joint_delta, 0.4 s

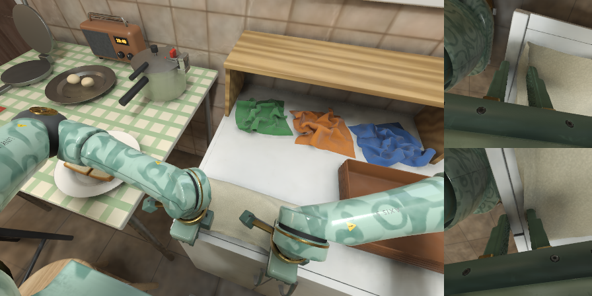R joints 95 18 -119 126 -141 82 1, 316 -62 16, -1 1 -100, 100 0 -1, 26. L joints 74 40 -100 133 85 -103 38, 321 135 16, 1 0 -100, 100 0 1, 26. Torso joints 220. Base. Head 19 52. Camera 191 24 546, 59 20 -79, 32 -95 0

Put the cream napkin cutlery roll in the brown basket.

R499494498524485514524500 L500499490526498486532500 B500500500
